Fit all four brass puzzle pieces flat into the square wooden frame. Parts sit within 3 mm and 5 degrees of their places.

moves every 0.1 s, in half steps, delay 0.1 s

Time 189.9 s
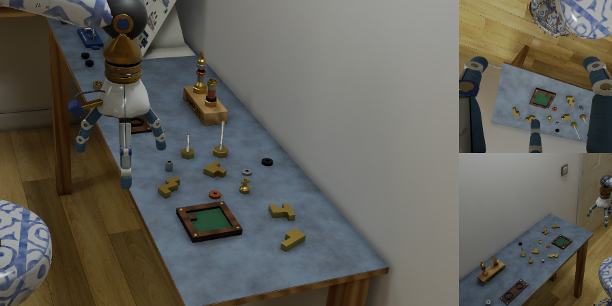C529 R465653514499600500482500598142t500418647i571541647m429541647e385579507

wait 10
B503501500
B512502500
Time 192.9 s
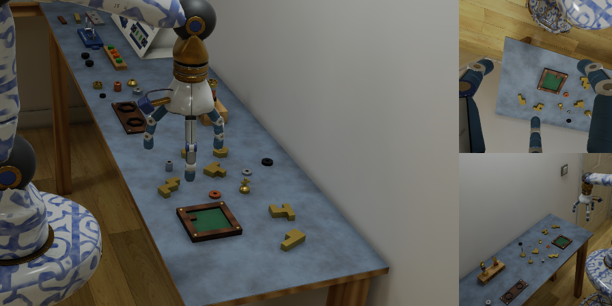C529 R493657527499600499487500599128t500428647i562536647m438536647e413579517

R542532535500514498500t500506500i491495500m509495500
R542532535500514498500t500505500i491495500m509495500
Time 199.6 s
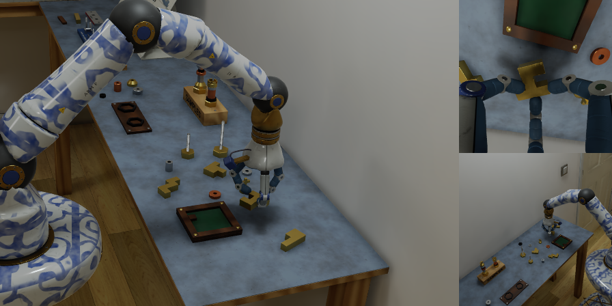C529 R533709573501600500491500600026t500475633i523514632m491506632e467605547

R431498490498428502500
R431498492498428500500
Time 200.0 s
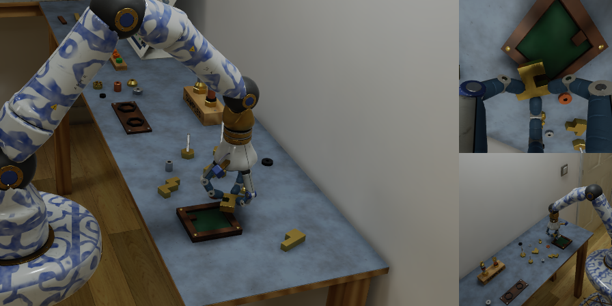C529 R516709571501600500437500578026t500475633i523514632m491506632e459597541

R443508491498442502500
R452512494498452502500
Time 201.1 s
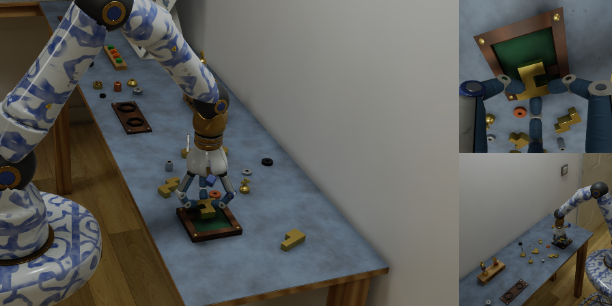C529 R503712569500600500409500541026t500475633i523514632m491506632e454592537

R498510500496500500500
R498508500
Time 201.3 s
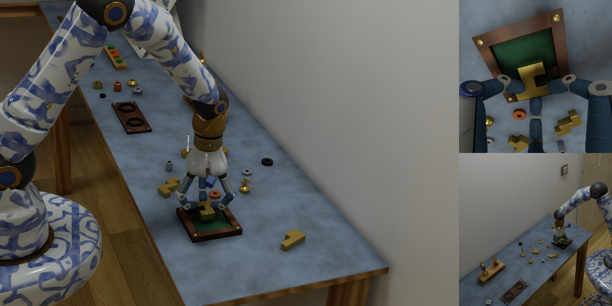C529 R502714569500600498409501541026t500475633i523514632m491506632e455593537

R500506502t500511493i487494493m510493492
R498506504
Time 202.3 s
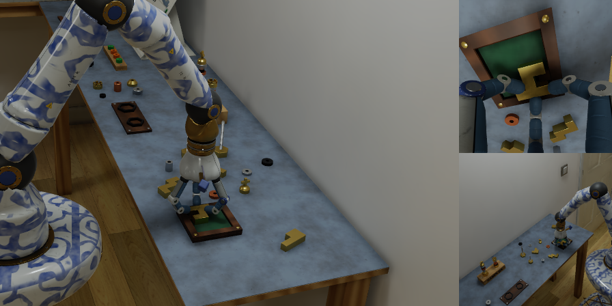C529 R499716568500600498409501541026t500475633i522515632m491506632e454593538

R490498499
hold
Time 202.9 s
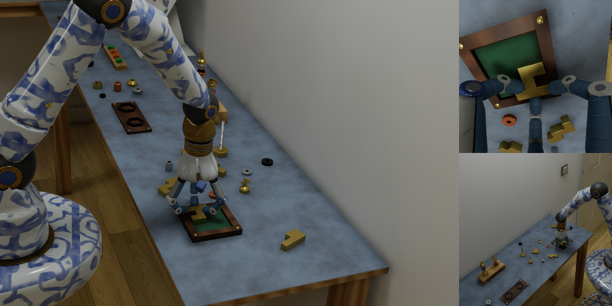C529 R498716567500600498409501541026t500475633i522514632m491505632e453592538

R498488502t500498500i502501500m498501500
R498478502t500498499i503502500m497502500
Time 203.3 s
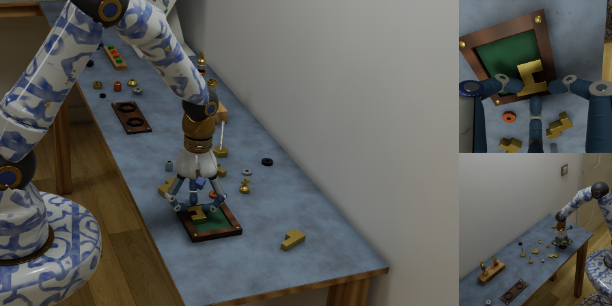C529 R497714568500600498409501541029t500472633i524515632m489506632e452591537

R510466554500474500500t500491504i511505512m481511504e496502516
R512476580500464502500t500494504i509504509m483510505e511514529
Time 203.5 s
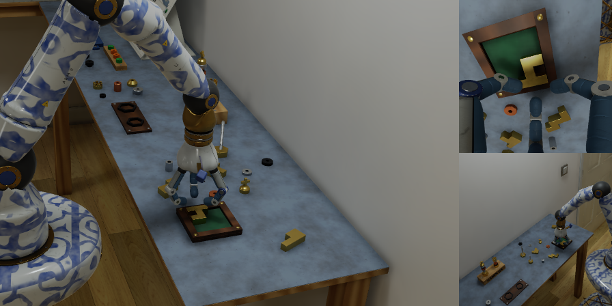C529 R498710570500600498407501538035t500470633i526517633m486508632e450590537

R517490595502458502500t500497503i503501503
R518498601502454500500i499498498
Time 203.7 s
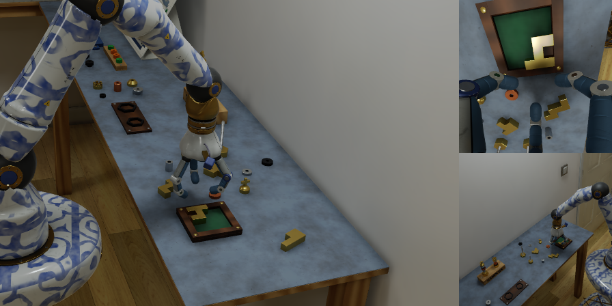C529 R499707578500600498403501526054t500464636i534520642m474515635e451591540

R518500603502454500500i497498496
R516502601502454500500i498498496m499500500
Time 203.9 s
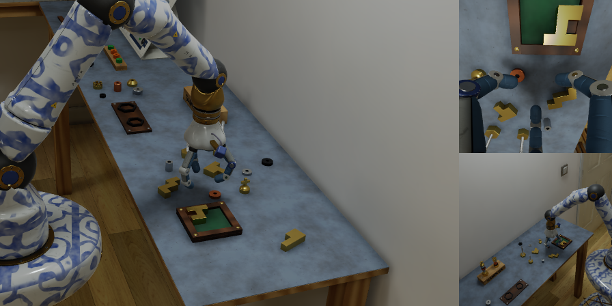C529 R501707589500600498400500509057t500464637i533520641m470518637e455595544

R517506595504456498500
R512510580504464498500
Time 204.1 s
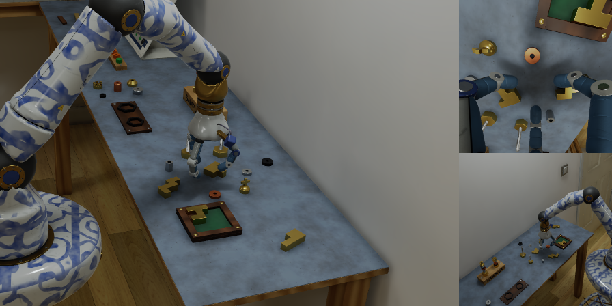C529 R503707599499600498400499492056t500464637i532518638m470518637e459600549

R510514564502472498500
R507516543502480500500
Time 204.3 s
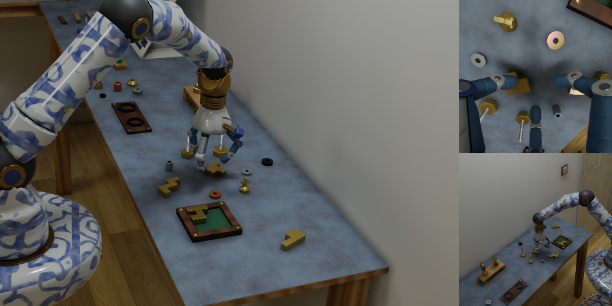C529 R505708608500600499402499478056t500464637i531518637m469518637e462604553

R505516525502488500500
R501510510
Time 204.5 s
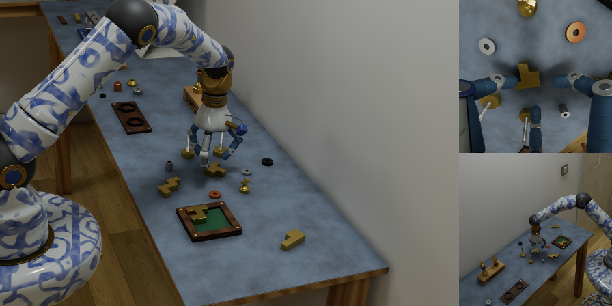C529 R506710613500600499404499470056t500464637i531518637m469518637e464608556

hold
hold
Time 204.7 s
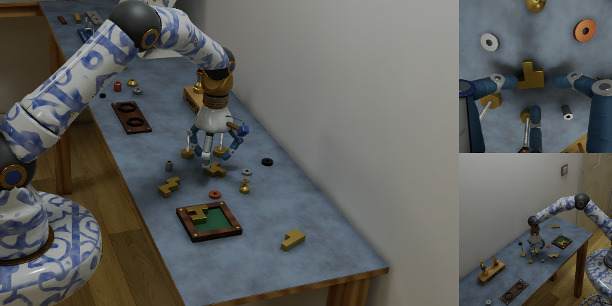C529 R506711615499600500405499468056t500464637i531518637m469518637e465609557

hold
R502514502t500502499i497499497m502499497
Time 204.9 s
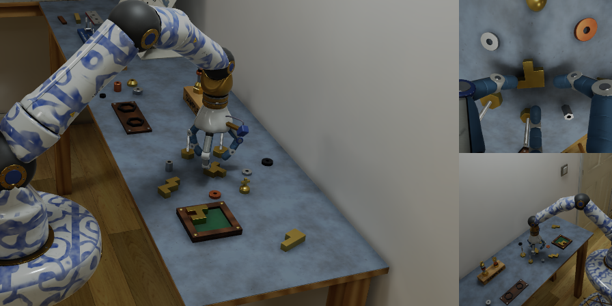C529 R506711615499600500405499468056t500464637i531518637m469518637e465609557

R503530504500502498500t500504496i495498496m504498496
R504534502t500504496i496498496m504498496
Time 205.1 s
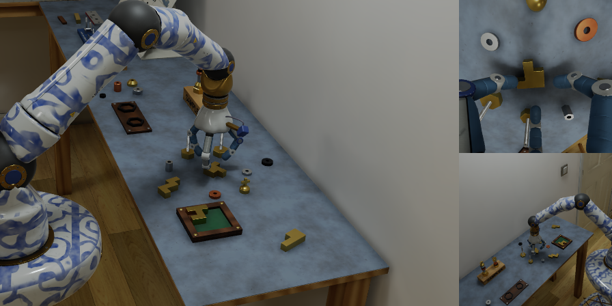C529 R506712615500600500405500468055t500464637i531517637m470518636e465609557

R500526500500502500500t500503497i496498498m504498498
R500516500t500502499i497498499m503498499
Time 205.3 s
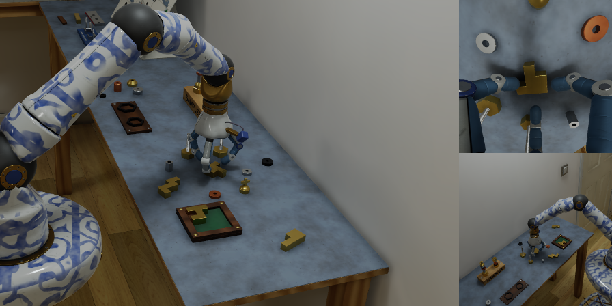C529 R506716615500600500405500469048t500468634i527516634m472516633e466611558

R500508500t500502500i495497500m504497500
R500502500t500502500i495497500m504497500
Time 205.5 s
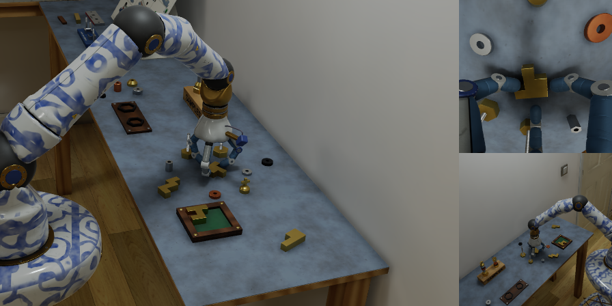C529 R506718615500600500405500470044t500469633i526515633m474515633e467612559

Rt500503500i495497500m504497500
Ri500500499m505498500
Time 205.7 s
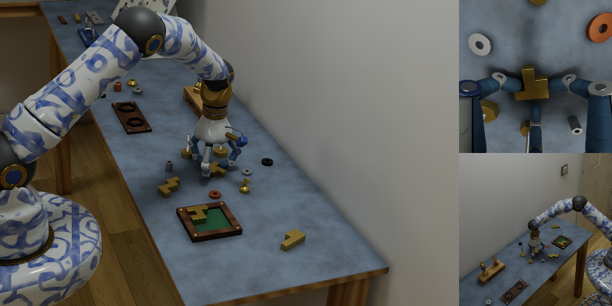C529 R506718615500600500405500470040t500470633i523514633m477513633e467612559

Rt500505500m505498500
Rt500505500m504498500
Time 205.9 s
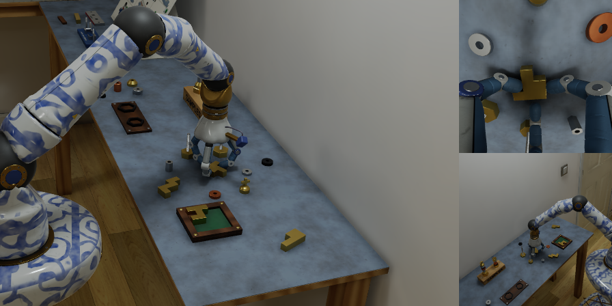C529 R506718615500600500405500470036t500471633i521513633m478512633e467612559

Rt500499500i501500500m504497500
Rt500498500m504497500
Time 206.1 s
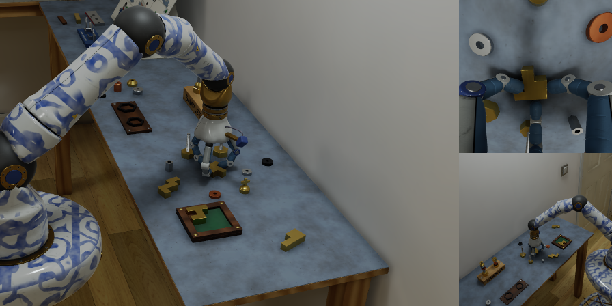C529 R506718615500600500405500470033t500474633i523514632m482511633e467612559

Rm504497500
Rm505497500
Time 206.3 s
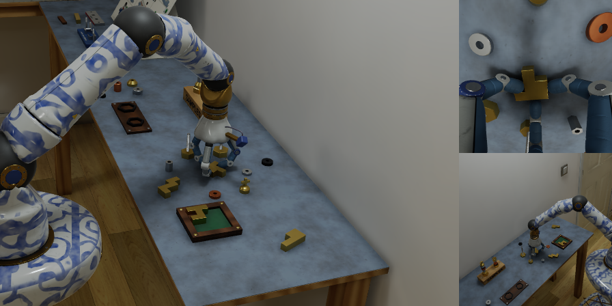C529 R506718615500600500405500470032t500473633i523514632m484509633e467612559

Rm505498500
Rt500504499i497499499m503499498
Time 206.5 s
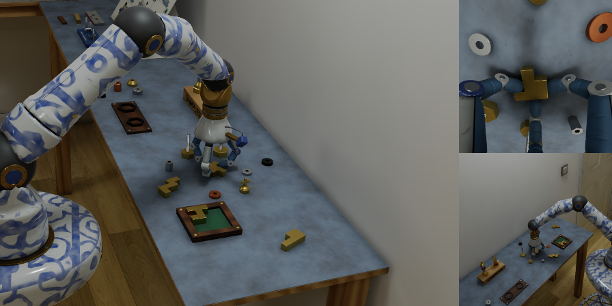C529 R506718615500600500405500470031t500472633i523513632m486508633e467612559

Rt500508497i492496496m506497494
Rt500511495i488493493m509494491
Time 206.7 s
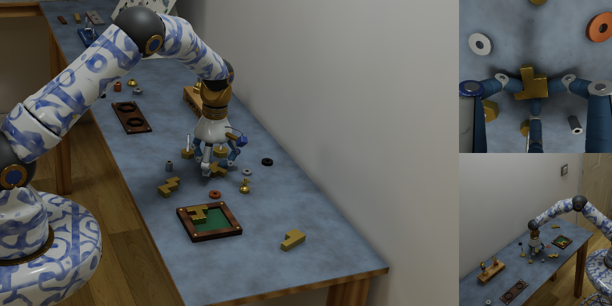C529 R506718615500600500405500470029t500473633i523513632m488507633e467612559

Rt500508496i491494495m506496495
R500498500m507495495
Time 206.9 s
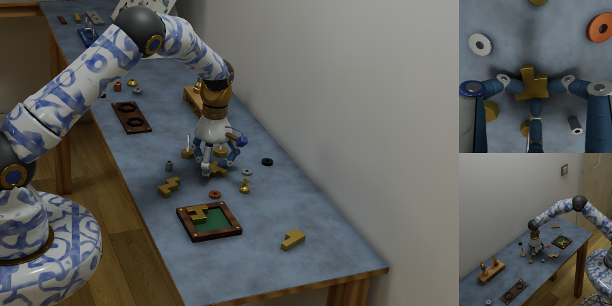C529 R506718615500600500405500470027t500475633i522514632m489507631e467612559

R500484498i491493495
R500470496500504500500
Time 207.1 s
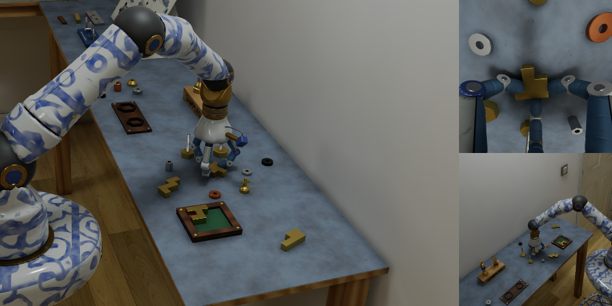C529 R506718615500600500405500470027t500475633i522514632m489507631e467612559

R502458484500522500500t500509495i490492494m508495494
R504456468500542500500i489492493m509495494
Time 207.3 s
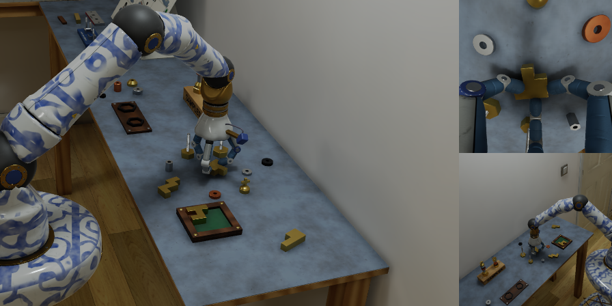C529 R506715615500600500404500471026t500475633i522514632m489507631e466611558

R506466452500560500500t500510494i488491492m510494493e474464483
R507482444500572500500
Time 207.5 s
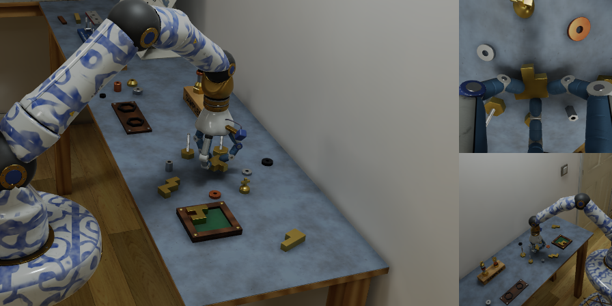C529 R507711612500600500401500485026t500475633i522514632m489507631e464607556

R507494442500578500500
R509498441500578502500t500511494
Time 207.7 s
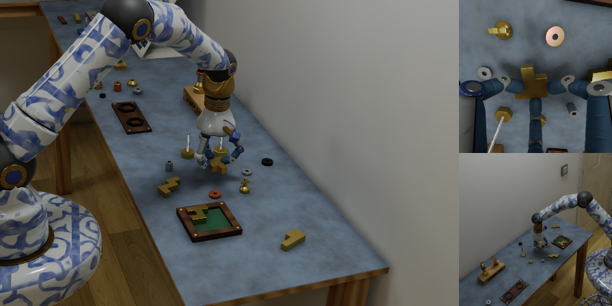C529 R507709608500600500400500503026t500475633i522514632m489507631e461604554

R509498441500578502500
R507498442500578500500
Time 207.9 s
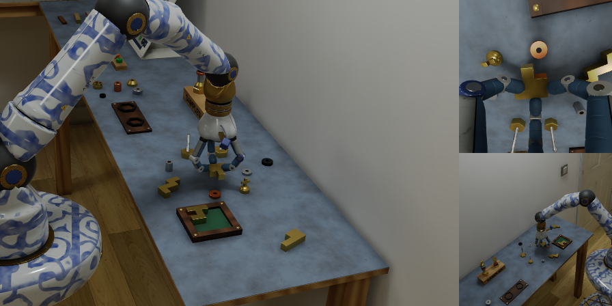C529 R508709600500600500408500538026t500475633i522514632m489507631e459601552

R507498440498580500500
R507498440498578502500
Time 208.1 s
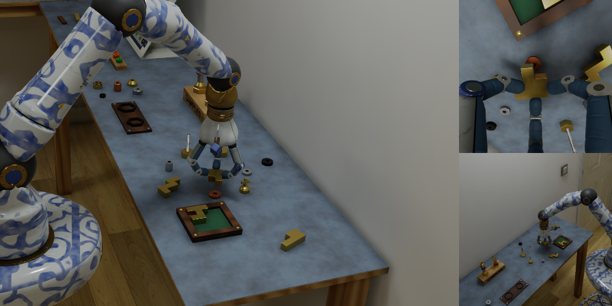C529 R509709594500600501422500563026t500475633i522514632m489507632e458599550

R507500440500578502500
R507500440500578500500
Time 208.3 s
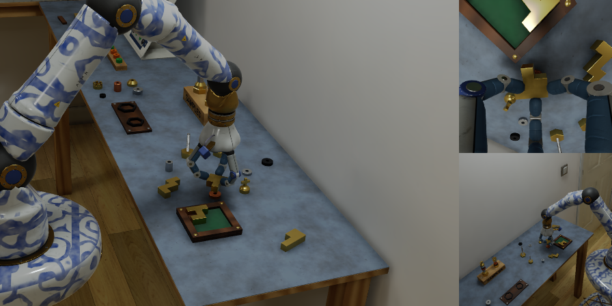C529 R510709588500600500443500582026t500475633i522514632m489507632e456598549

R507500440500578500500
R507500444500574500500e488492499
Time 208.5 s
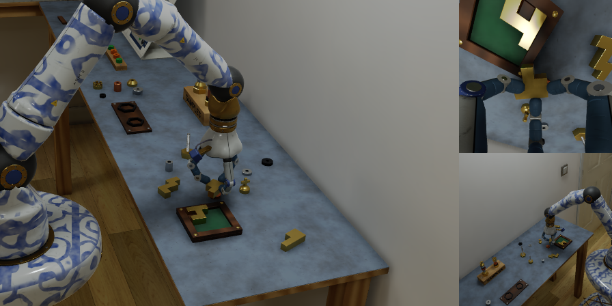C529 R510709582500600500469500595026t500475633i522514632m489507632e455596547

R506502452500564500500
R505504460498554502500
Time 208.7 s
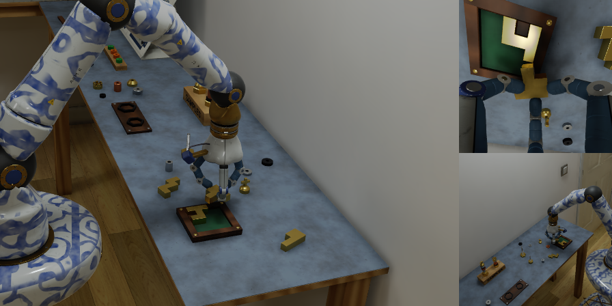C529 R511709576500600501496499600026t500475633i522514632m489507632e454595547

R506506470498538502500t500511493i488490492m510495494
R502506480498524500500
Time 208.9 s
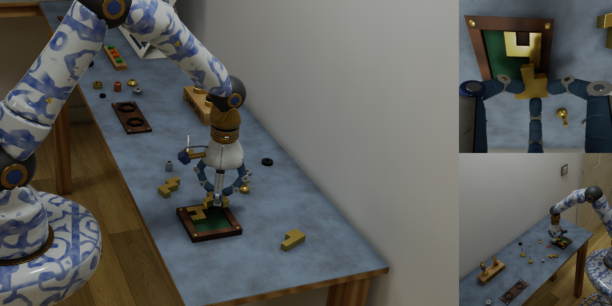C529 R511710571500600500517500599026t500475633i522514632m489507632e453595547

hold
R500498498500504500500
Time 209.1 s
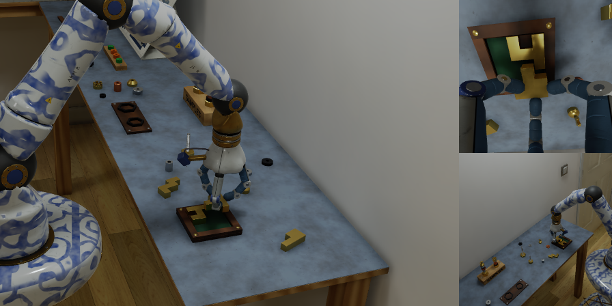C529 R512711569500600500526500597026t500475633i522514632m489507632e454595547

hold
hold
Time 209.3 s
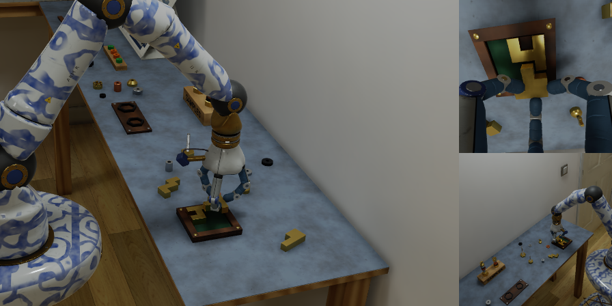C529 R512711569500600499527500596026t500475633i522513632m489507632e453595547

hold
R500502500
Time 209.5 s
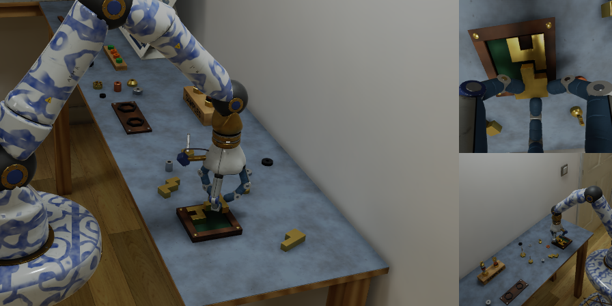C529 R512711569500600500528500596026t500475633i522513632m489507632e454595547

R500504500498498498500
R500506500
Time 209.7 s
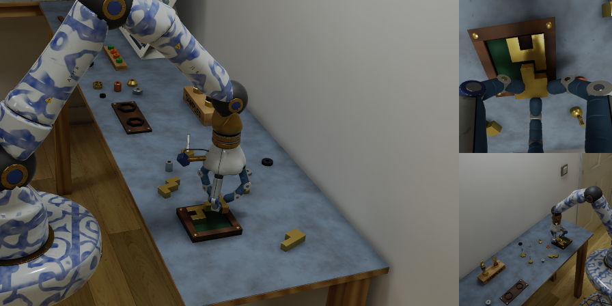C529 R512711569500600499528500596026t500475633i522514632m489507632e454595547

R498508500
R498510498
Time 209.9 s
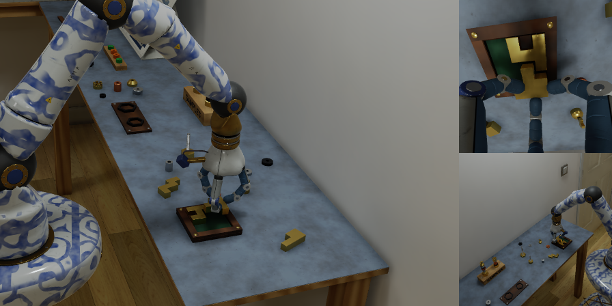C529 R512712569501600499527501596026t500475633i522514632m489507632e454595547

R498510498
R498508498
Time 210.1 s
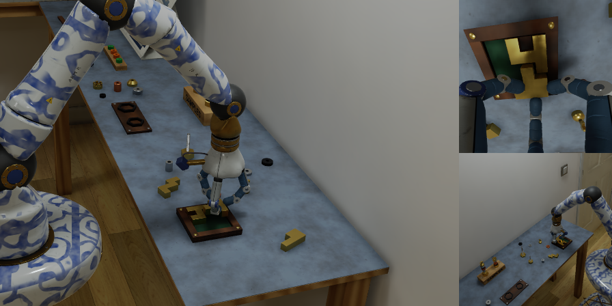C529 R512713568501600499527501596026t500475633i522514632m489507632e454596548

R498508500
R500508502
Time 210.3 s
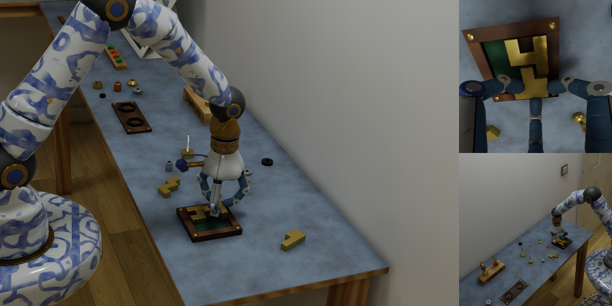C529 R512714568501600499527501596026t500475633i522513632m489507632e455596548

R501508506
R501506506
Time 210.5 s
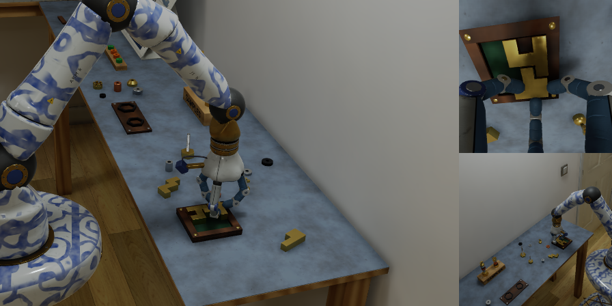C529 R512715569501600499527501596026t500475633i522513632m489507632e455597548

hold
Ri488490491m509496494
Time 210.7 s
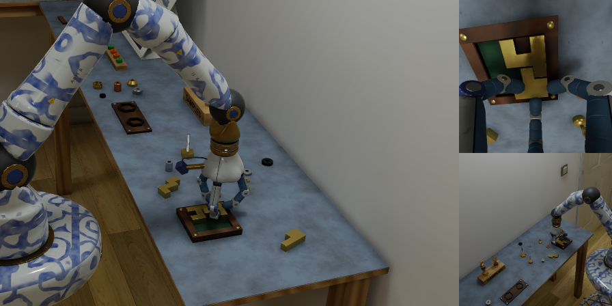C529 R512716569501600499527501596026t500475633i522513632m489507632e456597549

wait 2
Rt500507496i493494495m505498497
R502496502502500500500t500501500i499499500m501500500
R502492502t500499500i501500500m499500500
R502488500t500498500i502501500m498501500
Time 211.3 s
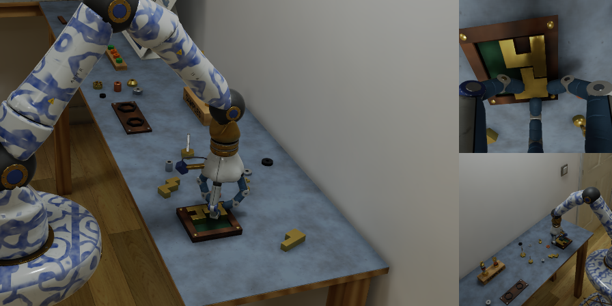C529 R512716569501600499527501596026t500474633i522513632m489507632e456597549

R502476500500502500500t500498499i503502500m497502500
R506466497500506500500t500497499i503502500m497502500
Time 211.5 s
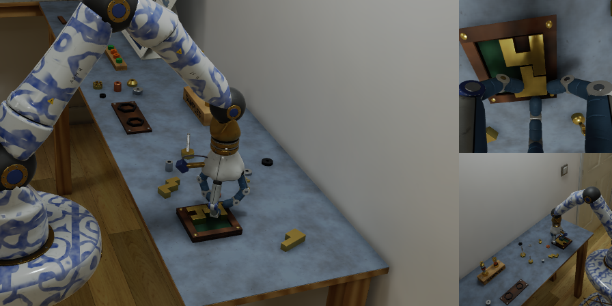C529 R512715569501600500527500596028t500473634i522513632m489507632e455597548

R528462485500524500500t500494500i507504504m490506501
R554468472500546500500t500492504i510506509m483510504
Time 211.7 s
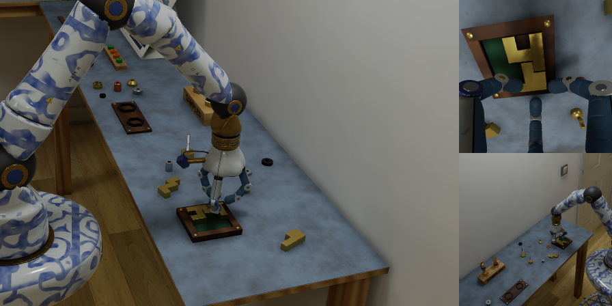C529 R512711569501600499529500596032t500472633i524515632m487508632e454595547

R573482463500562500500t500495503i507504507m484509505
R581492460502568500500i503501502
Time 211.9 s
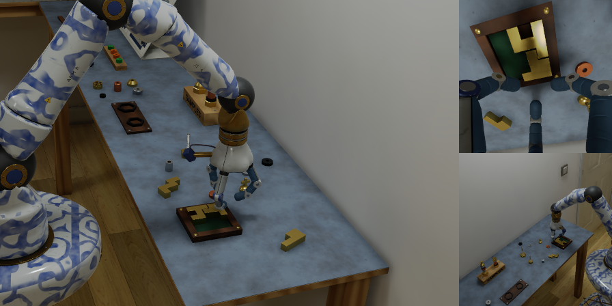C529 R518708567501600499544500590045t500467634i529518637m480512633e455596547

R583498460502570500500i498498497
R584500458502570500500
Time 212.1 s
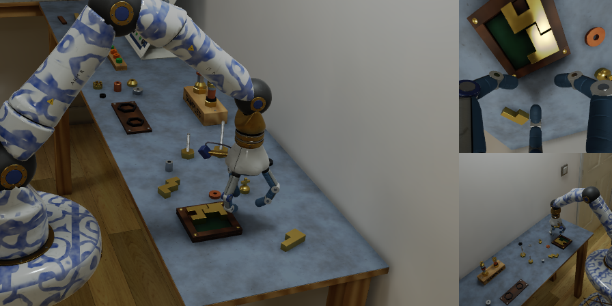C529 R526707562501600499564500577055t500465636i533519640m471517637e459599547

R581502460500570500500
R580504459500568500500t500499501
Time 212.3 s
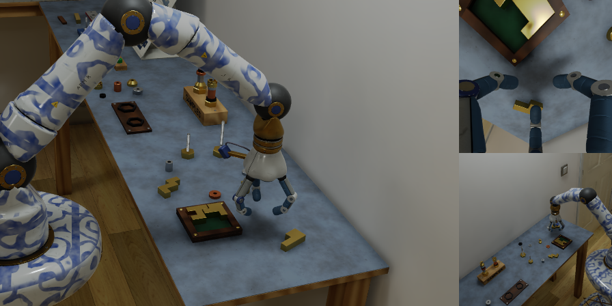C529 R535707558500600500582500558054t500465636i531518637m469518637e465603548

R571510464500560500500
R560514469502550498500
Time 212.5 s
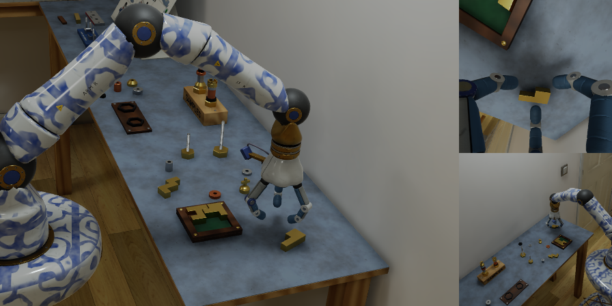C529 R543707554499600499594501535054t500465636i530517637m469518637e470609548

R541518479500534498500
R524516489500522498500
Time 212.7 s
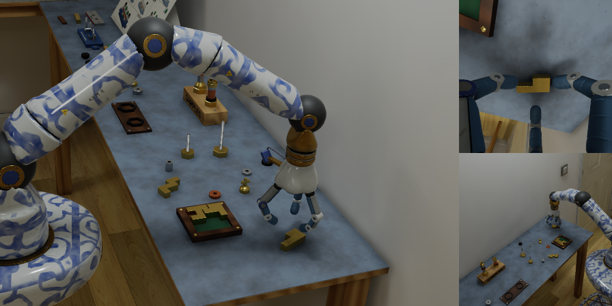C529 R550708550499600500599501517055t500464637i530517637m469518637e475614547

R511510495
hold
